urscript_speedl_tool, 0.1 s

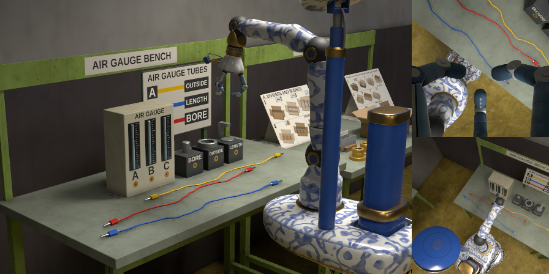R 70 430 2178, -19 98 0, 54 10 83, 36, tips 0 -29 133, 21 12 132, -21 12 132. Base. Camera 1671, 0 26 97, 100 0 0

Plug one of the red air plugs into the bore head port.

speedl(in_tool([0.094, -0.070, 0.077, 0.44, 0.52, -0.18]), a=5)
rq_move(192)
set_thumb([0.000, 0.000, 0.000])
set_index([0.000, 0.000, 0.000])
set_middle([0.000, 0.000, 0.000])
set_base([0.000, 0.000, 0.00])
